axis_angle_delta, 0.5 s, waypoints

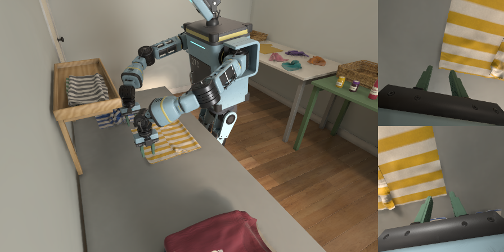R 521 -34 862, -1 0 -100, 100 2 -1, 40. L 521 280 865, 0 0 -100, -100 0 0, 40. Base. Camera 715 1145 1611, -36 -75 -56, -90 44 0

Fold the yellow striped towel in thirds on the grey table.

right position: 0.5 0.2 -4.8; rotation: -0.53 -0.68 -0.51 0.2
left position: -0.1 0.2 -5.0; rotation: -0.97 0.06 -0.23 0.1
base: 0.0 0.0 0.0
